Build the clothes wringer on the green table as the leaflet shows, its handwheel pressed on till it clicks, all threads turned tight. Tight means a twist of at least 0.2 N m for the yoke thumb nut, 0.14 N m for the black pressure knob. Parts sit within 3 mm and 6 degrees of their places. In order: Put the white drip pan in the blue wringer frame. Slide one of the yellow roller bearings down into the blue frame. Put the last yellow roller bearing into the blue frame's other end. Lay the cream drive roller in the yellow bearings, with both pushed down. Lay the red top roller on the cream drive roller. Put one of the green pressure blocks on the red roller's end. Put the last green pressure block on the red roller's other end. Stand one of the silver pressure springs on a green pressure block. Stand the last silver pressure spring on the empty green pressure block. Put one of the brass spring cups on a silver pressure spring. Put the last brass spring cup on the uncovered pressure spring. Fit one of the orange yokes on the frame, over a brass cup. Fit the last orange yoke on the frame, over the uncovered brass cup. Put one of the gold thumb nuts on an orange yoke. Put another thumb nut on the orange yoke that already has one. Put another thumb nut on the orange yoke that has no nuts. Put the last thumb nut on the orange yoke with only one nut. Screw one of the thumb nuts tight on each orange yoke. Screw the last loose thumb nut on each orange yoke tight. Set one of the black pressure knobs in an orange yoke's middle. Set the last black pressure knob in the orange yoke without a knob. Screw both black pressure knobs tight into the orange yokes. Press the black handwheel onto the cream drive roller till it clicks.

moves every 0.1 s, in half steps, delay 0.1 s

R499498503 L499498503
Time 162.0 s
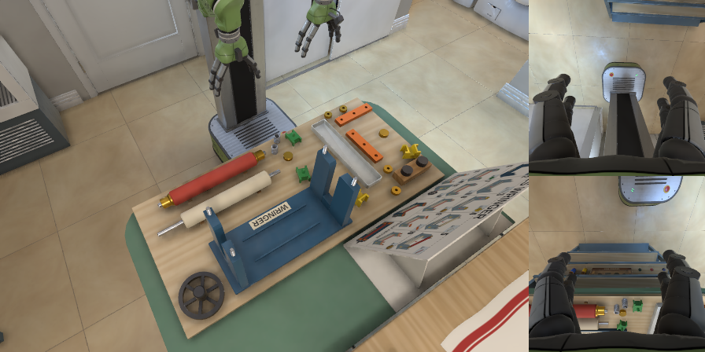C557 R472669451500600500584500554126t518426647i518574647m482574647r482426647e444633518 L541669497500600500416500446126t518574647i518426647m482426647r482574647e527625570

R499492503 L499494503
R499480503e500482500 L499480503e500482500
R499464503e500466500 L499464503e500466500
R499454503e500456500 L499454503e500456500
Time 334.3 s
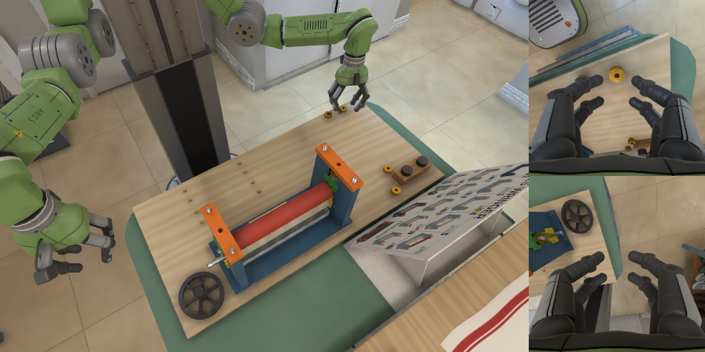C557 R419635298500600500406500466033t518475647i518524646m482524647r482476646e404590371 L561690440502599483599500515039t519528646i518473646m482472646r482528646e484629462

L499514503t500496500i500505500m500505500r500495500
Lt500490500i500511500m500510500r500489500
Lt500489500i500511500m500511500r500489500
Lt500498500i500504499m500503500r500496499
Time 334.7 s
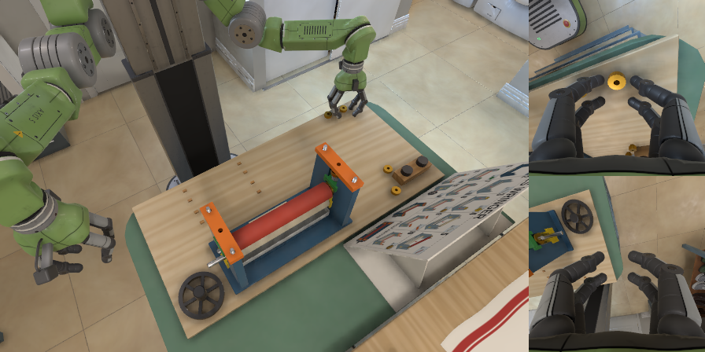C557 R419635298500600500406500466033t518475647i518524646m482524647r482476646e404590371 L561693440502599483599500515027t519522646i518478647m482478646r482522647e484630462

Lt500496498i500509497m500508497r500492497
Lt500494497i500511495m500509496r500490496
Li500510497m500509497
Lt500493498i500509497
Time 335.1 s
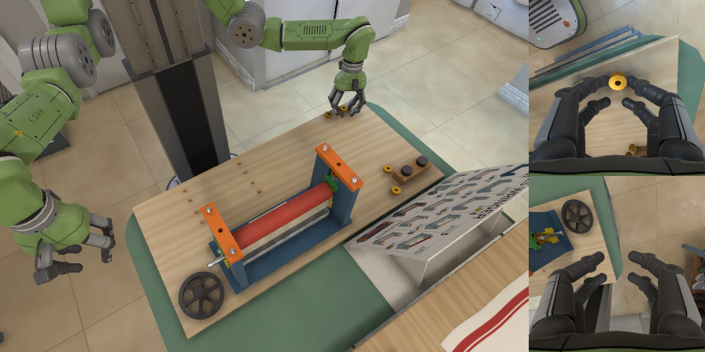C557 R419635298500600500406500466033t518475647i518524646m482524647r482476646e404590371 L561693440502599483599500515020t519519645i518483645m482487643r482512644e483630462

Lm500503500
Lt500493498i500510497
Lt500493498r500499500
hold
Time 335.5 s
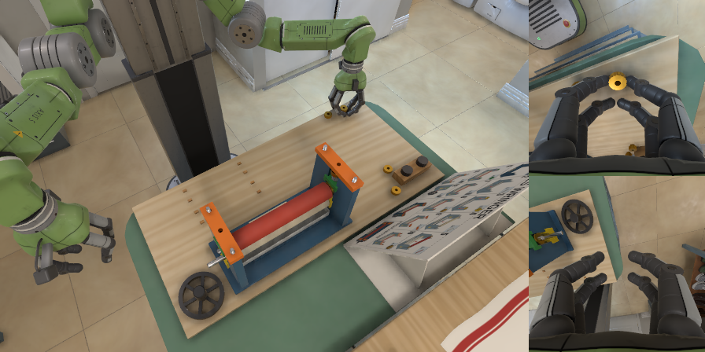C557 R419635298500600500406500466033t518475647i518524646m482524647r482476646e404590371 L561693440502599483599500515020t519519646i518483646m482491643r482508643e483630462

hold
L498500501
hold
hold
hold
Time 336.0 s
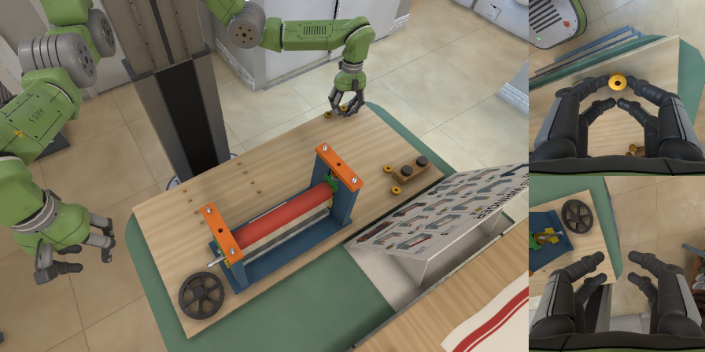C557 R419635298500600500406500466033t518475647i518524646m482524647r482476646e404590371 L561693440502599483599500515020t519519646i518483646m482491643r482508643e483630462

L497488499t500494499i500509498m500499501r500501501
L492476491503500501500t500495499i500508498m500498501r500502501
L474462470510500502500i500507498r500503501
L452456449518500505500m500498501
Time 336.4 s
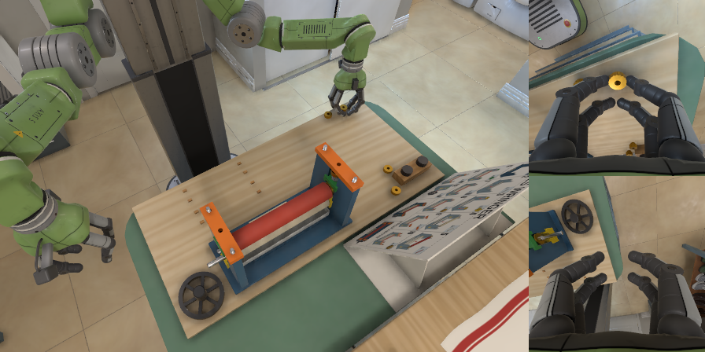C557 R419635298500600500406500466033t518475647i518524646m482524647r482476646e404590371 L560690438502599485599500515020t519519646i518483646m482490644r482509643e482628463

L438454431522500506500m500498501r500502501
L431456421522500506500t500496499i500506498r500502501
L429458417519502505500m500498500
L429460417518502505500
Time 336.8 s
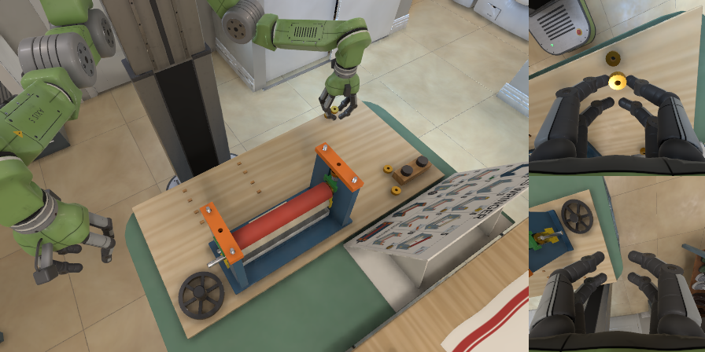C557 R419635298500600500406500466033t518475647i518524646m482524647r482476646e404590371 L547680423499600501599501515020t519519646i518483646m482489645r482511644e482625462

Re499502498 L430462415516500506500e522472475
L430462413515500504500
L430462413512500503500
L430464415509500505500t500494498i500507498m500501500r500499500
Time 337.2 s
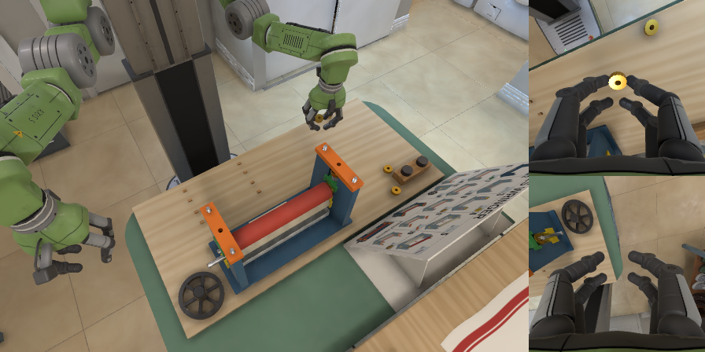C557 R419635298500600500406500466033t518475647i518524646m482524647r482476646e404591371 L532672406497599513599501515015t519517646i518485645m482487644r482512644e486619456

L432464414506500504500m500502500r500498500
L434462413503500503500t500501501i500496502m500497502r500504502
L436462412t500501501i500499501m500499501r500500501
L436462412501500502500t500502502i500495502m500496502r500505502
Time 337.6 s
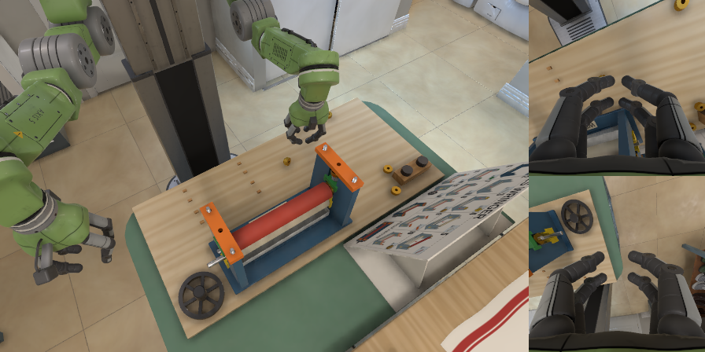C557 R419635298500600500406500466033t518475647i518524646m482524647r482476646e404591372 L518665387496598518599502515011t519514645i518488645m482487645r482512645e489614444

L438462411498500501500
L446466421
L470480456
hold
